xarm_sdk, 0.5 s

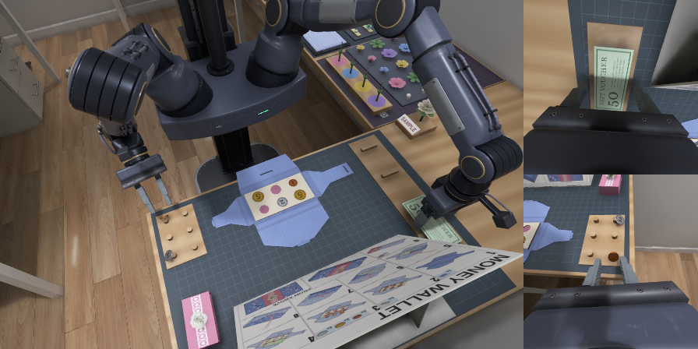R 343 -297 35, 76 10 -64, 13 -99 0, 34. L 649 302 39, 0 0 -100, -2 -100 0, 85. Base. Camera 799 -152 694, -54 16 -82, 38 92 -7
right.set_servo_cartesian([343.3, -297.4, 35.5, 179.8, -50.1, 7.6])
right.set_gripper_position(262)
left.set_servo_cartesian([649.2, 301.6, 39.5, 179.9, 0.1, -0.9])
left.set_gripper_position(654)
base.move(0.0, 0.0, 0.0)

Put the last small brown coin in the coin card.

right.set_servo_cartesian([353.7, -302.1, 25.7, 180.5, -51.5, 7.2])
left.set_servo_cartesian([649.2, 302.1, 39.3, 179.9, 0.1, -0.9])
base.move(-0.2, -0.3, 0.0)
